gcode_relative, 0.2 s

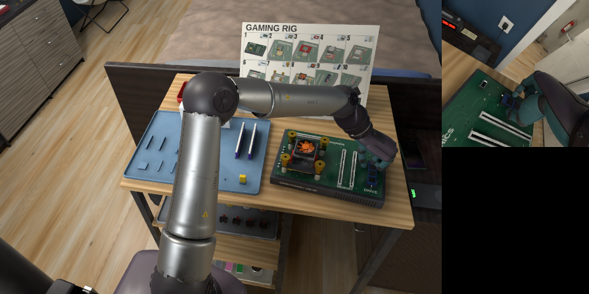R 534 -342 64, -4 -4 -100, -2 -100 4, 16, tips 15 24 124, 16 66 125, 7 45 63, -10 43 56, -22 42 50. Base. Camera -109 -193 774, 62 28 -73, 33 -94 -8

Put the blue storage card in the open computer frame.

G91 G1 X-0.2 Y0.1 Z3.4 A0.0 B0.0 C0.0 S16.3
M100 (thumb) -0.1 2.0 -0.3
M100 (index) 0.0 1.9 0.0
M100 (middle) 0.0 -1.0 5.1
M100 (ring) -0.1 -1.4 3.6
M100 (little) -0.7 -1.2 3.4
